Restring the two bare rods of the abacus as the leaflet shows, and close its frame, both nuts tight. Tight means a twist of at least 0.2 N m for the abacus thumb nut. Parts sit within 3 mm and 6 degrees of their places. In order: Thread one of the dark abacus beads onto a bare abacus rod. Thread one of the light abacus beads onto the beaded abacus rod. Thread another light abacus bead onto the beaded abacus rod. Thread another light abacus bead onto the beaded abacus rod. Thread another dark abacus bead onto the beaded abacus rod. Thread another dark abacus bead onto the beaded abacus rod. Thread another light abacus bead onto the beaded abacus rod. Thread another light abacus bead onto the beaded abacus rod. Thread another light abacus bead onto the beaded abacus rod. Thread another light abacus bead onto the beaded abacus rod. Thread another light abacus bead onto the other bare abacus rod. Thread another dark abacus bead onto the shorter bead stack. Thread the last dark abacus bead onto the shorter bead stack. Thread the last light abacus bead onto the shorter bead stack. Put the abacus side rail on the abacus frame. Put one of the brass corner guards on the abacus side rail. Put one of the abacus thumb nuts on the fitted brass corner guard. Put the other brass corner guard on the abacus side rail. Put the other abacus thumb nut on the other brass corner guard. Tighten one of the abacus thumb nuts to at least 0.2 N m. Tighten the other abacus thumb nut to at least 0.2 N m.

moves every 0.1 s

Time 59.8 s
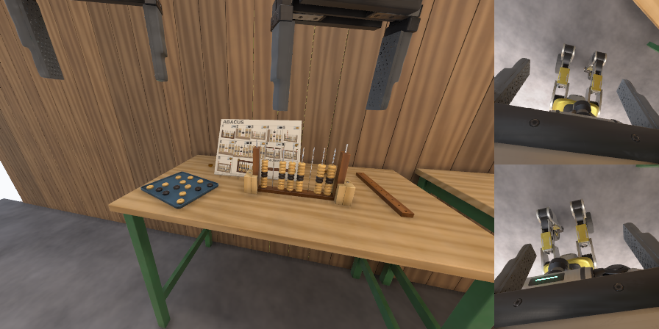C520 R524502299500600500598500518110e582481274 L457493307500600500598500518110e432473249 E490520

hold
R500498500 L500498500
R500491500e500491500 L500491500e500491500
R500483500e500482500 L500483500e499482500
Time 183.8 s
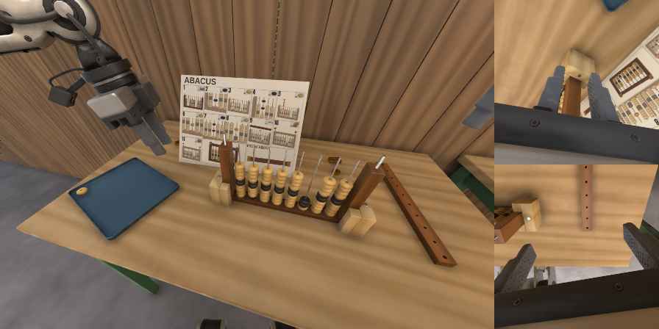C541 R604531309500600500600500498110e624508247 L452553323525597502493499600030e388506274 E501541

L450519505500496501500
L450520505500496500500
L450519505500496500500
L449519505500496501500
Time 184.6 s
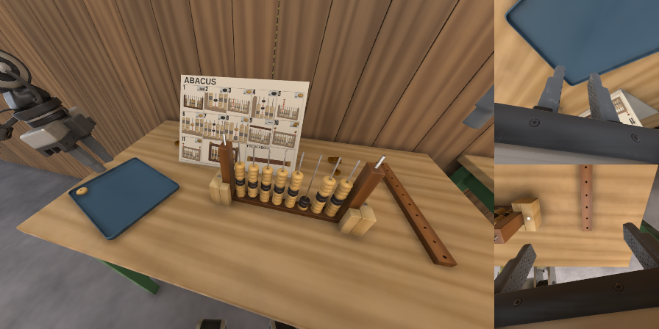C541 R604531309500600500600500498110e624508247 L409569328524597505482500598030e375520257 E501541

L450519505500496501500
L450519504500496500500
L449519505500496500500
L451520505500496501500
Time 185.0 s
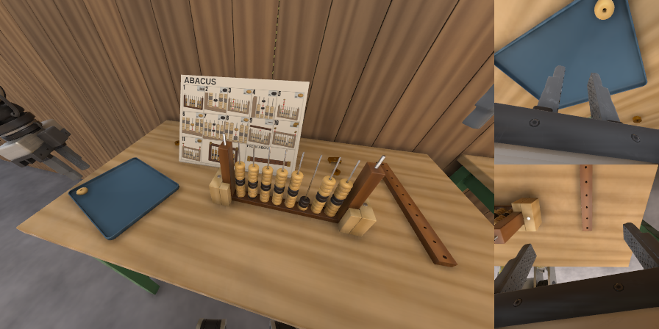C541 R604531309500600500600500498110e624508247 L387577330524597506476500597030e373524254 E501541

L453521504500496501500
L463522504
L478523503501498500500
L491518501
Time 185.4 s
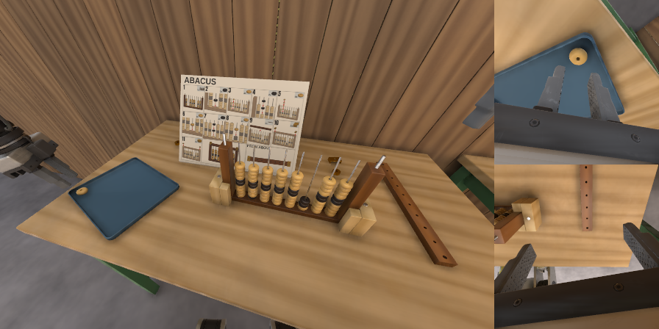C541 R604531309500600500600500498110e624508247 L373587331524597507472500596030e374526256 E501541

L497508500500500501500
hold
hold
hold
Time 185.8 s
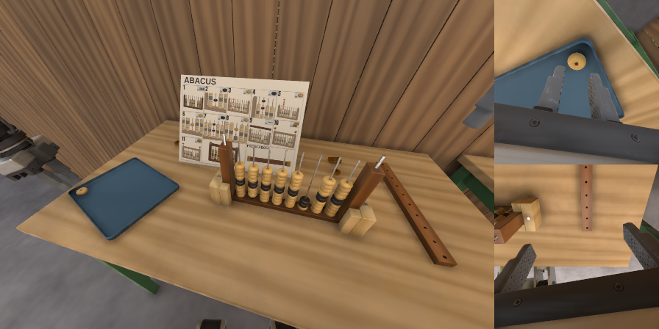C541 R604531309500600500600500498110e624508247 L373588331523597507472500596030e374527257 E501541

L502506500e501496501
L504511501e501497501
L504512501e500503502
L504512500e500504502
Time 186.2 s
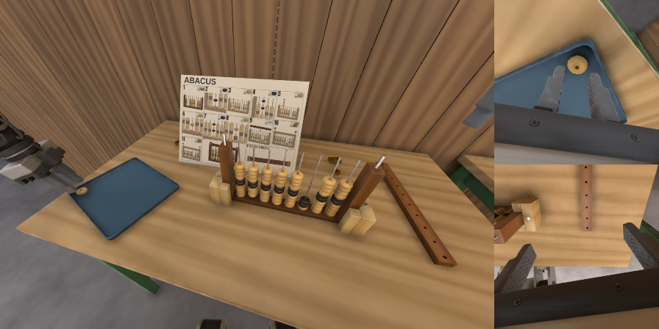C541 R604531309500600500600500498110e624508247 L375592331523597507472500596030e374527257 E501541

L503512501
L503510501
L502510501
L502509501
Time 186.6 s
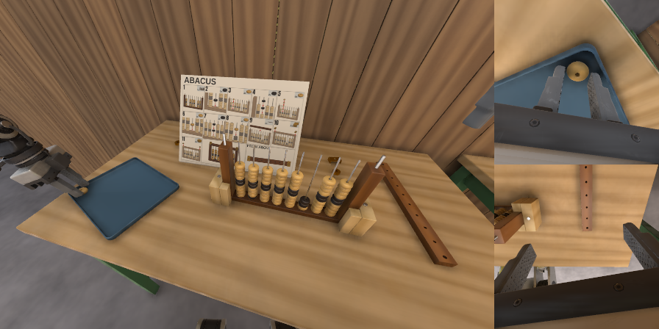C541 R604531309500600500600500498110e624508247 L376597332523597507472500596030e375528258 E501541

hold
L501501500
hold
L500500500500500500487
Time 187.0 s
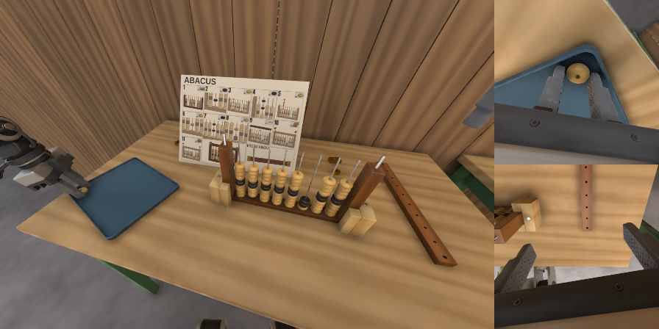C541 R604531309500600500600500498110e624508247 L376598332523597507472500596030e375528258 E501541

hold
hold
hold
L502492500
L506479499
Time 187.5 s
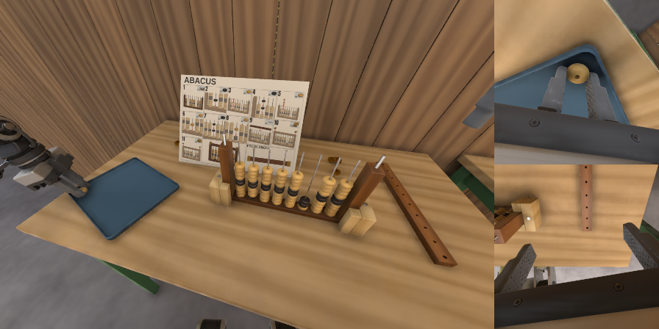C541 R604531309500600500600500498110e624508247 L376597332523597507472500596025e375528258 E501541

L517470498500501500500
L533471497500503500500
L545473496500504500500
L549475495499504499500
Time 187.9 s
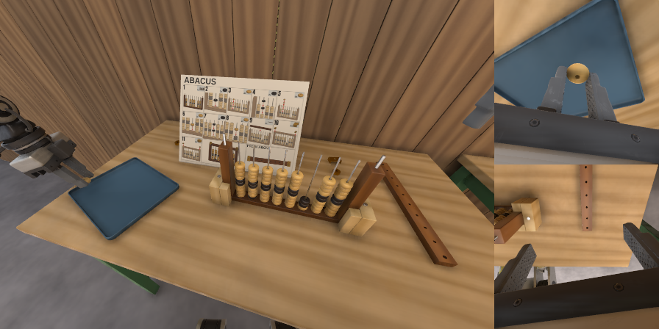C541 R604531309500600500600500498110e624508247 L389584330523597507476499597025e374526255 E501541

L550477495499504499500e502491503
L551478495500504500500e503490506
L551477495500504500500e504490508
L550477495500504499500e506489512
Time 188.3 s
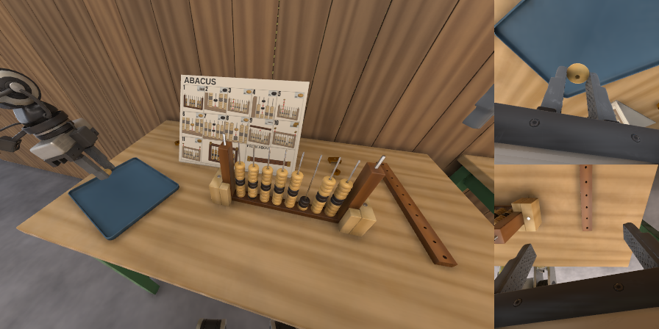C541 R604531309500600500600500498110e624508247 L411574328523597505481499598025e375522257 E501541

L550477495499504499500e508486515
L550477495500504500500e511484518
L551477495500504500500e512483518
L551477495500504499500e515483521
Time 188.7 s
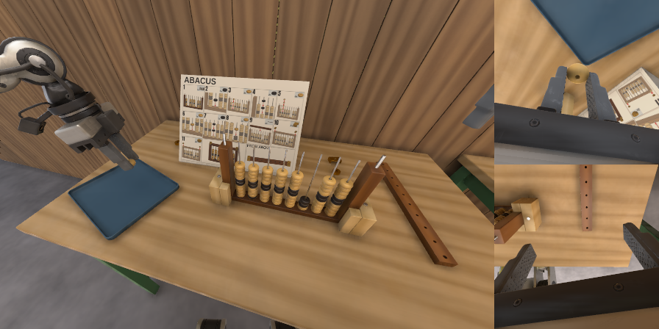C541 R604531309500600500600500498110e624508247 L432564326523597503487500599025e379515264 E501541

L550476496500504499500e518481522
L550477496500504499500e521480523
L550477495500504500500e524479523
L550477495500504500500e526479522
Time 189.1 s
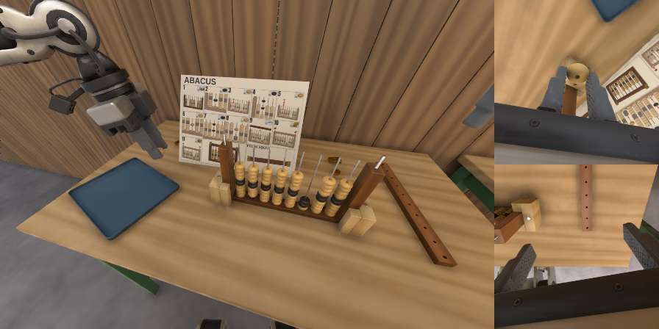C541 R604531309500600500600500498110e624508247 L454554324524597502493500600025e388506274 E501541

L550477495500504499500e529480522
L550477496500504499500e532480520
L551479495500504500500e535481520
L552483495500504500500e538483519
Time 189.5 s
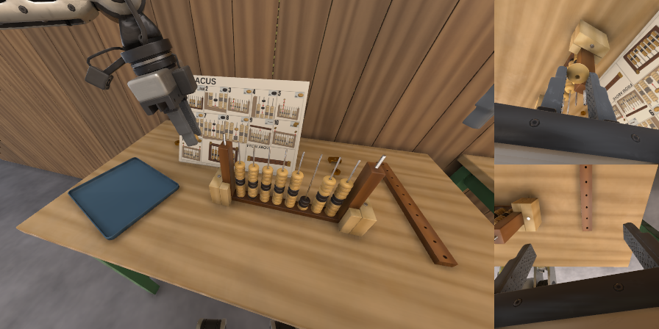C541 R604531309500600500600500498110e624508247 L476544322524597500499500600025e402498283 E501541

L553489495500504499500e539486518
L554495495500504499500e541489517
L555500495500504499500
L556502495500504500500
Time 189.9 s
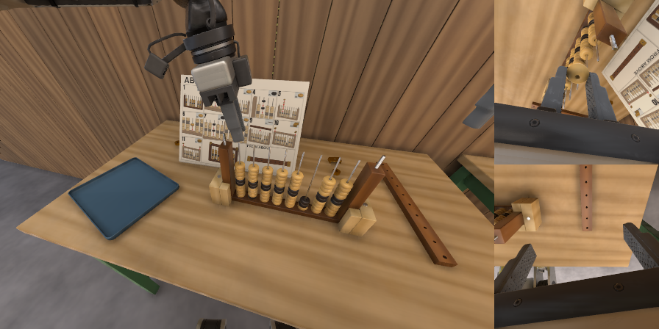C541 R604531309500600500600500498110e624508247 L499542319524597498505500600025e420493291 E501541

L555502495500505500500
L555502495501505499500
L554502495501504499500
L553502495500504499500e551501502
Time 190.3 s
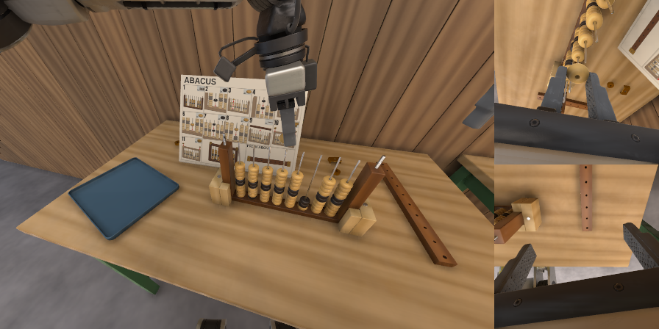C541 R604531309500600500600500498110e624508247 L523543317524597497512500599025e442493296 E501541

L547502495500504499500
L535504496
L521505498501501500500
hold
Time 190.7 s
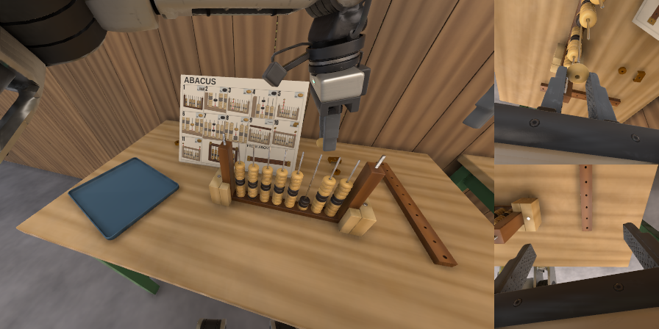C541 R604531309500600500600500498110e624508247 L539544315524597496516500599025e457494295 E501541

hold
hold
L500500500
L500501500
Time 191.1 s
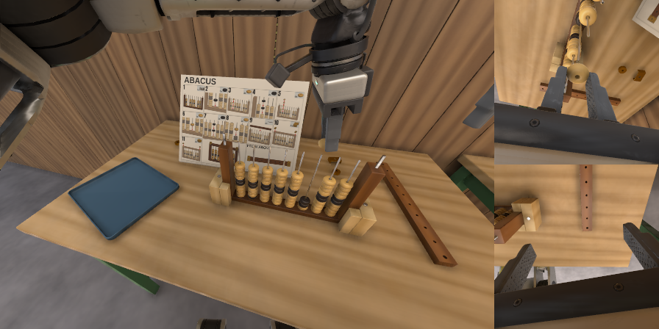C541 R604531309500600500600500498110e624508247 L539544315524597496516500599025e458494295 E501541

L500509500
L500516500
L500519500
L500517500
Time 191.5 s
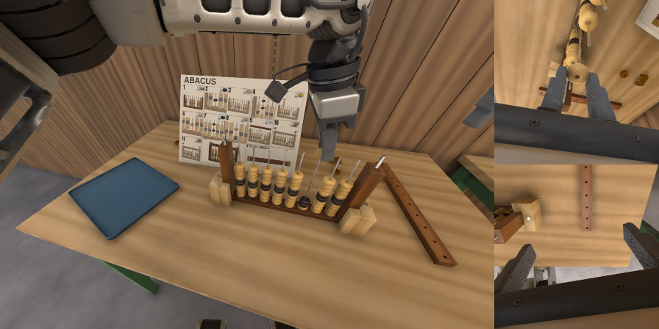C541 R604531309500600500600500498110e624508247 L539551315524597496516500599025e457496296 E501541

L500518500
L500518500
L500512500
hold
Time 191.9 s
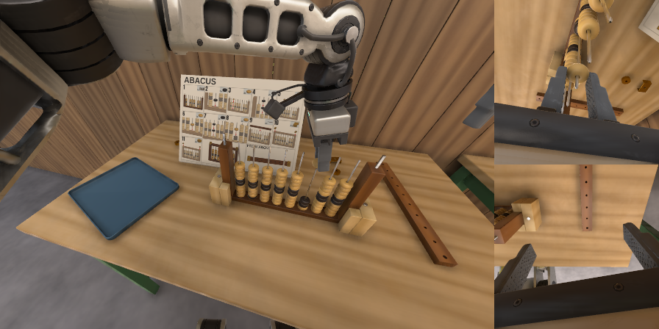C541 R604531309500600500600500498110e624508247 L539557315524597496516500599025e457499298 E501541

hold
L500500500
hold
hold
hold
L500501500
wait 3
E492501
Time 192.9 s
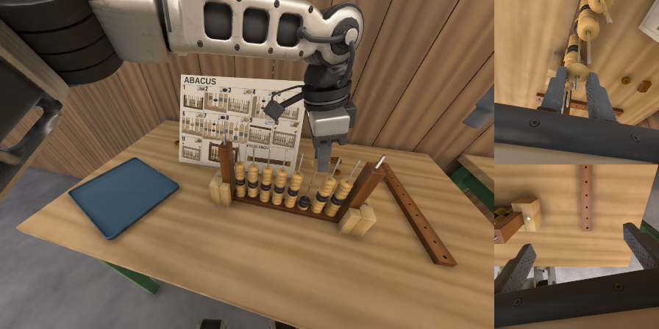C541 R604531309500600500600500498110e624508248 L539557315524597496516500599025e457499298 E501541

E468504
E438508
E417511
E416511
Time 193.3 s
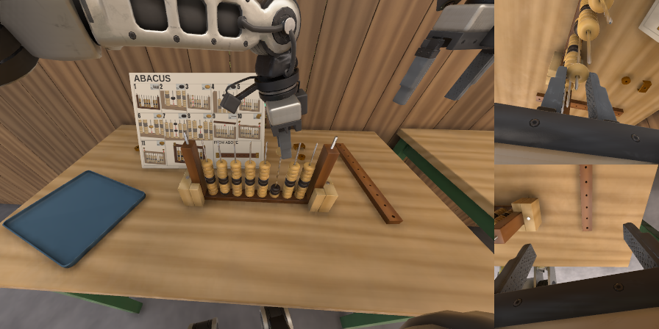C543 R580530333500600500597500523110e615507278 L516556323524597502491500600025e441498285 E487543

E438508
hold
hold
hold
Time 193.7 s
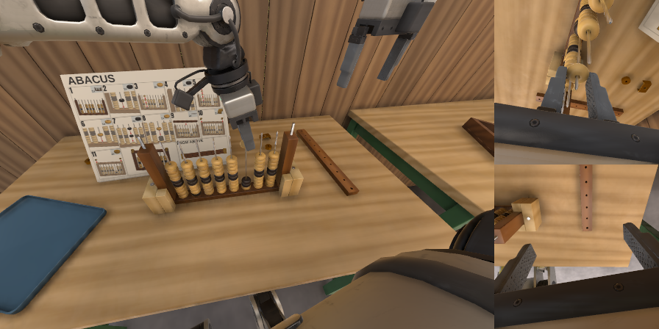C544 R562530345500600500592500539110e606507297 L501556325523597506475500597025e432498275 E477544

hold
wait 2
L500500500500500500514
L500500500500500500511
R500500500500500500460
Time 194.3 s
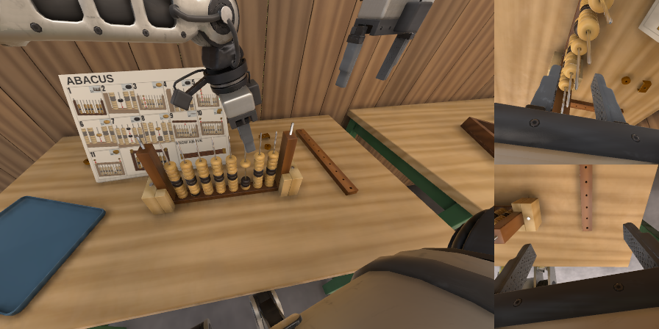C544 R562530345500600500592500539110e605507297 L500556325523597506474500597039e432498275 E477544

R501510503500501500460 L500489500
R502524508500502500463 L499475500500501500500
R503538512500503500500 L487470498500503500500
R503546514500504500500 L469473494500506501500
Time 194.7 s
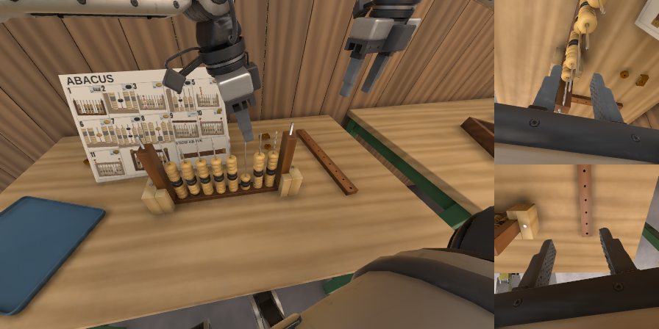C544 R563539348500600500593500536052e606511297 L498547324523597506476500597036e431495273 E477544

R503550516500505500500 L454482492500509502500
R504551516500505500500e503511501 L448490491501511503500e465496484
R504552516500505500500 L446495491500512504500e465498482
R504551516501505500500 L446495490500512503500e466501481
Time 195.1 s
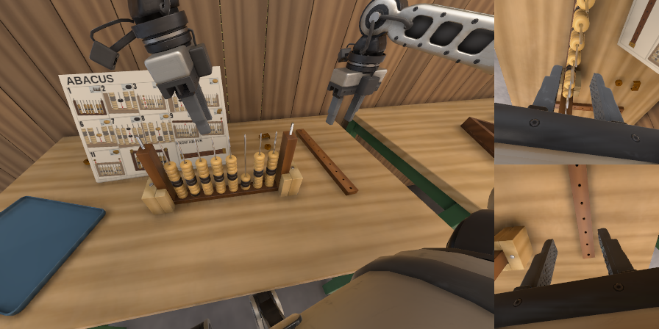C544 R564561355500600499596500529052e608516298 L477542321520598504491498600036e416493266 E477544

R504551516501504500500 L446496490500511503500
R504549515501504500500 L445497490500511503500
R503542511501503500500e496512508 L445498491500511503500
R501532506e498512505 L445498491501511504500
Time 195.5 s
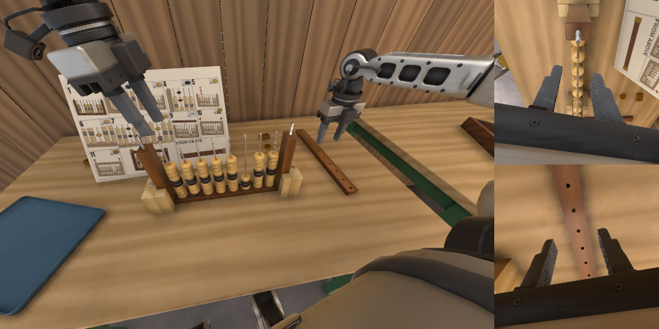C544 R566582361500600500597500524052e606521301 L454540316517599501508497600036e402496258 E477544

R500519502e499509503 L446498490501512504500
L446499490500512503500
L445499491500511503500
L445499491500511503500
